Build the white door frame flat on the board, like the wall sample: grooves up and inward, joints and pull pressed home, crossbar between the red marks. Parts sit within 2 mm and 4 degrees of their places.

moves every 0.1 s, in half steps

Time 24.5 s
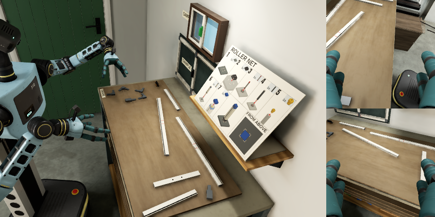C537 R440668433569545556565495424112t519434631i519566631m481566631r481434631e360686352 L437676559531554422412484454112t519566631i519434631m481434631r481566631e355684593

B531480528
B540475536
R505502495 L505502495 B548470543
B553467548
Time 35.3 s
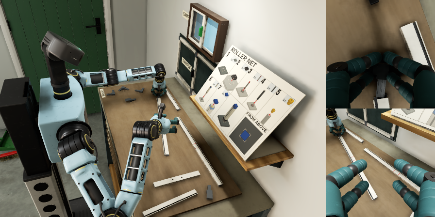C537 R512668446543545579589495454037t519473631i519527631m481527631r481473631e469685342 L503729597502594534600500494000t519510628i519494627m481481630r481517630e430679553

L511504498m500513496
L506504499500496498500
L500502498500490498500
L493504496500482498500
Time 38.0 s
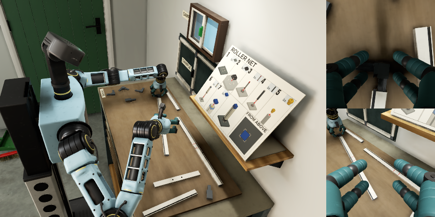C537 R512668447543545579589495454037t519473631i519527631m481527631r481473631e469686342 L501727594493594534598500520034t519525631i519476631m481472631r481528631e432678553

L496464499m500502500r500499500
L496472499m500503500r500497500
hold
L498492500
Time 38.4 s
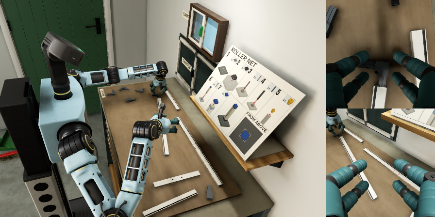C537 R512668446543545579589495454037t519473631i519527631m481527631r481473631e469685342 L501723594493594534598500520034t519525631i519476631m481474631r481526632e431676554

hold
hold
hold
L474490490
L449482480
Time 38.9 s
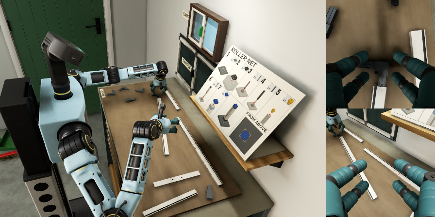C537 R512668446543545579589495454037t519473631i519527631m481527631r481473631e469685342 L501723594493594534598500520034t519525631i519476631m481474631r481525632e431677554

L428476476
L422474474
L439480480
hold
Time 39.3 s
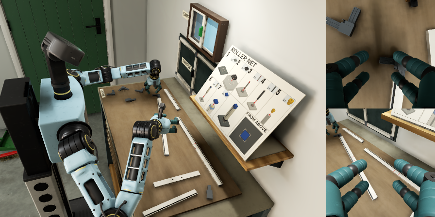C537 R512668447543545579589495455037t519473631i519527631m481527631r481473631e469686342 L491719591494594534598499520034t519525631i519475631m481474631r481525632e419679561

hold
hold
hold
hold
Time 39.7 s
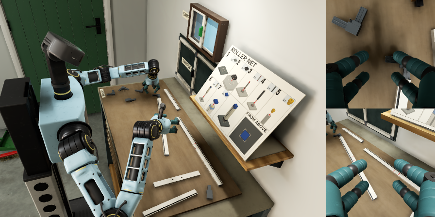C537 R512668447543545579589495454037t519473631i519527631m481527631r481473631e469686342 L489719590493594534598500520034t519525631i519475631m481474631r481525632e417679561

B500501500
B500509500
B500524499
L495502503 B499539499
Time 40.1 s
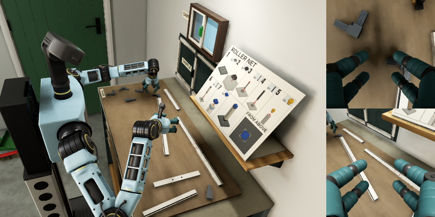C537 R511668448542544579589496454037t519473631i519527631m481527631r481473631e468686346 L488718592493594534598500520034t519525631i519475631m481474631r481525632e416679565

B499546499
B499544500
B500533500
B500516500
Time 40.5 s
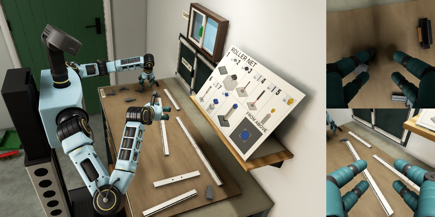C537 R504668468543545578589495454037t519473631i519527631m481527631r481473631e462686362 L481720611494594533598500520034t519525631i519475631m481474631r481525632e410679581

hold
hold
hold
hold
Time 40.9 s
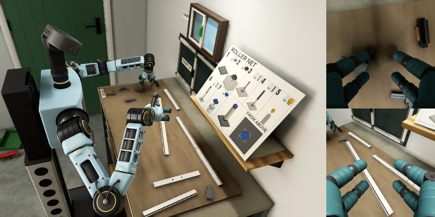C537 R505668466543545579589496454037t519473631i519527631m481527631r481473631e461685362 L482718609493594534598500520034t519525631i519475631m481474631r481525632e410679582

hold
hold
hold
hold
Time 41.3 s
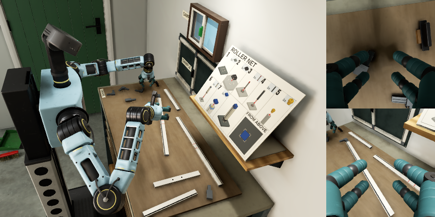C537 R504668467543545578589495454037t519473631i519527631m481527631r481473631e461686363 L481719610493594534598500520034t519525631i519475631m481474631r481525632e410679582

R503510497496496501500t500504501i500495500m500495500r500505500 Lt500495500i500505500m500506500r500494500
R507526495491492504500
R510554490479484510500t500505500i500495500m500495500r500505500 Lt500495500m500506500r500494500
R514582485468476515500t500506500i500495500m500495500r500505500 Lt500495500i500505500m500506500r500494500
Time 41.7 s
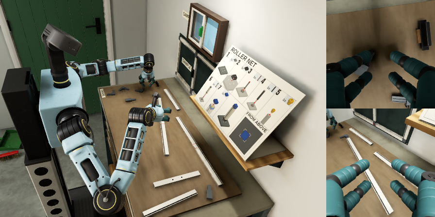C537 R505672466539549578590495458029t519477631i519522631m481522631r481478631e461685362 L481719610493594534598500520025t519520631i519480631m481480631r481520632e410679582

R519612480455468519500t500506500i500495500m500495500r500505500 Lt500495500i500505500m500506500r500494500
R524632477445460518500t500505500i500495500m500495500r500505500 L500498498498500500500t500495500m500506500r500494500
R528646474439456517500t500506500i500495500m500495500r500505500 L510500492491504494500t500495500i500505500m500506500r500494500
R526652473437456517500t500506500i500495500m500495500r500505500 L527504481478506487500t500495500i500505500m500506500r500495500
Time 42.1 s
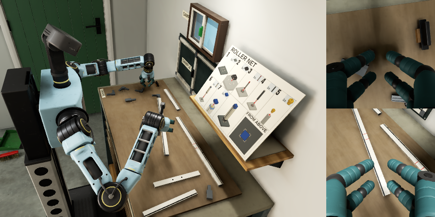C537 R509691463520571568597495477017t519484631i519517631m481517631r481483631e465685365 L482719610494594533598500519014t519514631i519485631m481486631r481513632e410679582

R526654475437458515500t500505500i500495500m500495500r500505500 L553508463455512472500t500495500
R524650477438460511500t500504500i500495500m500495500r500505500 L580514446433516459500t500499500i500501500m500502499r500498499
R521640480445466508500t500503499i500497499m500497499r500503499 L596524435421518452500t500496498i500506498m500507497r500493497
R516624485456472505500t500506498i500492497m500492497r500508497 L599534434419516451500t500499500i500503500m500501500r500499500
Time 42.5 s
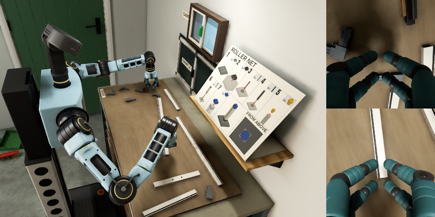C537 R513715459501590544600498500006t519490631i519512631m481512631r481488631e471688374 L492721603512599504598488514006t519510631i519489631m481491630r481509631e413680580

R508594490471482502500t500502499i500497499m500497499r500503499 L580538446435510461500
R504564493484490500500t500504499i500493498m500493498r500507498e505520526 L554538461453504471500i500500501m500498501r500502501
R500534500t500498501i500503501m500503501r500497501 L529526472
R498514508i500502501m500502501r500498501 L511514476488500491500
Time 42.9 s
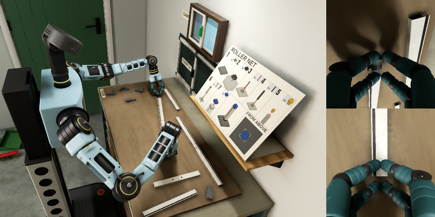C537 R514728458497595532600500508000t519493630i519507630m481507630r481493630e472691378 L503727595528592475596475516003t519510631i519491631m481491631r481509631e419682576

R497504512 L505504477
R497500512i500501501m500501501r500499501 L501500478
R498498510 L501500478
R498498510 L499500475
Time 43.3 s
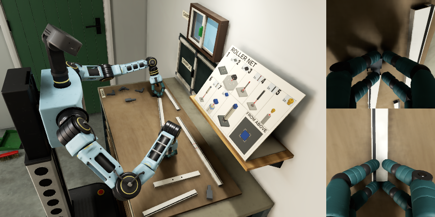C537 R514729459497595531600500508003t519491631i519510631m481509630r481491630e473691380 L504728593530592473595474516001t519510631i519492630m481491631r481509631e418684575

R497498512 L500500471i500498501
R497498514m500501501 L500500471i500496502
R497498516r500499501 L501498469i500495502
R496498518 L502498466i500493503
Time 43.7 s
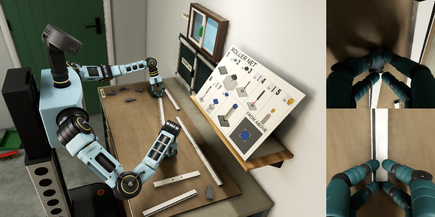C537 R514729459498595530600500508003t519491631i519510631m481509631r481491631e473691380 L504728591530592474595474516000t519510631i519495629m481491631r481509631e417685576

R495498521 L502498462i500492503
R495500523m500502501 L505500460i500491504
Rr500499501 L504500464i500490504
R493500523 Li500488505
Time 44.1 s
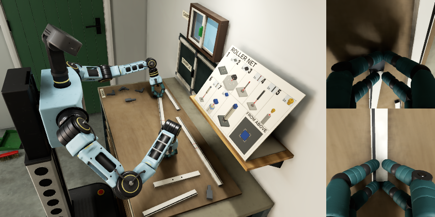C537 R514729459498596528600500508002t519491631i519509631m481509631r481491631e474691381 L504727589530592475595473516000t519510631i519496629m481491631r481509631e416685576

Li500487505m500499501
Li500486505
R494500517m500503501 L505502477i500485505m500499501
R495500511i500500501 L503502484i500484505
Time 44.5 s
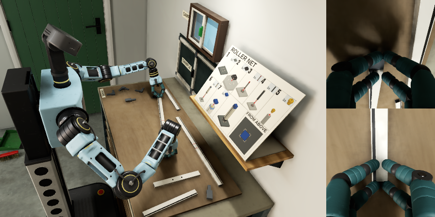C537 R514729459498596528600500508003t519491631i519510631m481509631r481491631e474691381 L504728588530592475595474516000t519510631i519495630m481490631r481509631e416686576

R495498503r500498501 L504502493i500484505
R497500495 L502500500i500484505
R496500489 L500500508
R498500481 L497502516
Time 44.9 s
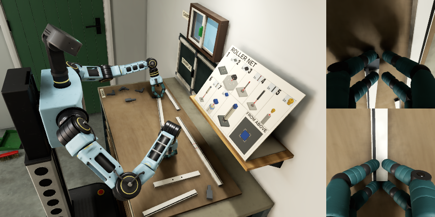C537 R514728459498595531600500509002t519491631i519509631m481510631r481491631e473691380 L505727588530592473595473516007t519510631i519487632m481490632r481509631e417685575

R500500480m500502501r500498501 L496502520
R500500482500500500500r500498501 L496502520i500493502
Li500494502
R499500494i500500499 Li500496501
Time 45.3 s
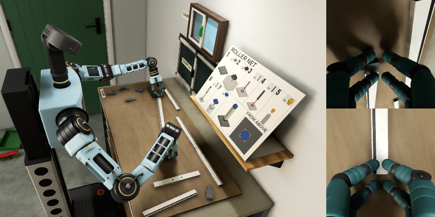C537 R514728456498595531600500508003t519491631i519510632m481511632r481490632e472690378 L504727591530591473595473516009t519510631i519485633m481490632r481509631e418684575

Li500497501
Li500499501
Rm500500501 L498504502i500499500
Rm500499500r500499500 Li500501500
L498502502t500505500i500495499m500495500r500506500
R498490500r500501499 L498492500t500517500i500482499m500484500r500517500
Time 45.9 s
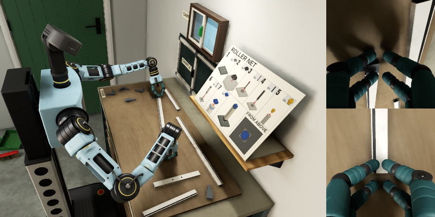C537 R514728456498595531600500508002t519491631i519510631m481511632r481489632e472690377 L504727591530591473595474516011t519513631i519485632m481488632r481512631e418684575

R498478500 L498476498i500479498
R498454500 L499456487502500500500i500480498
R498436500m500499499 L498442471503502503500i500492499
R498436498 L500448436507502508500i500503500e508502493
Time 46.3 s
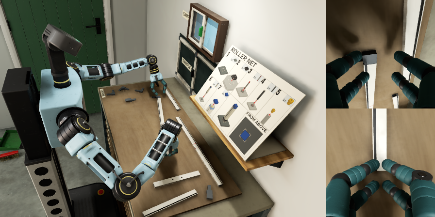C537 R514722456498595531600500508002t519491631i519510631m481510631r481490631e473689377 L505721589529592474595474516044t519527631i519466630m481474632r481526631e418683576

R498448500 L504464400511504513500i500507501
R498466500 L506480362515504516500
L508488336518504518500
R498492498 L507492321520504521500i500502500
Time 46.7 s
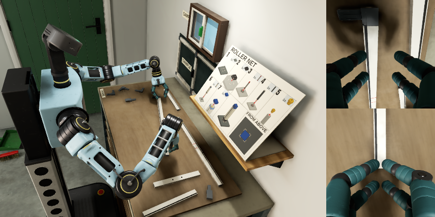C537 R514716456497595531600500508002t519491631i519510631m481509631r481490631e475687378 L506718569521596481597481512038t519527631i519473631m481474632r481526631e420685573

L506494315520502521500
L506496315520502523500
L508500315520502521500
L506512325520502521500
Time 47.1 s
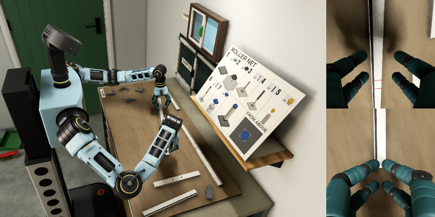C537 R514716456497595531600500508002t519491631i519510631m481509631r481490631e475687378 L507718541509599492599492510037t519527631i519473631m481474632r481526631e429685564

L507522342518502518500
L503524376515500516500
L501516412510500510500
L499508449
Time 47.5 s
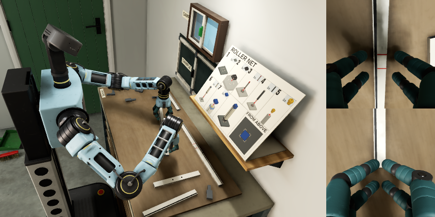C537 R514716455497595531600500508002t519491631i519510631m481509631r481490631e475687378 L508721522500600500600500509037t519527631i519473631m481474632r481526631e439684551

hold
hold
hold
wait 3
R497498503
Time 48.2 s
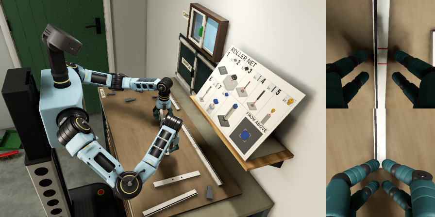C537 R514716455497595531600500508002t519491631i519510631m481509631r481490631e475687378 L508722520500600500600500509037t519527631i519473631m481474632r481526631e440684549

L497498503
hold
hold
hold
hold
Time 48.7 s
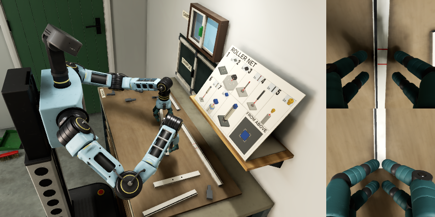C537 R514716456497595531600500508002t519491631i519510631m481509631r481490631e475687378 L508721520500600500600500509037t519527631i519473631m481474632r481526631e440684549

L496514501
L495528503
L495540503
L497542503
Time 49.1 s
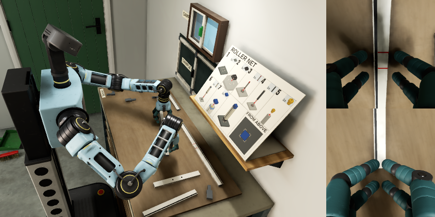C537 R514716456497595531600500508002t519491631i519510631m481509631r481490631e475687378 L508726520500600500600500509037t519527631i519473631m481474632r481526631e439685550

L498536502
L498528502
L498516502
L498508502
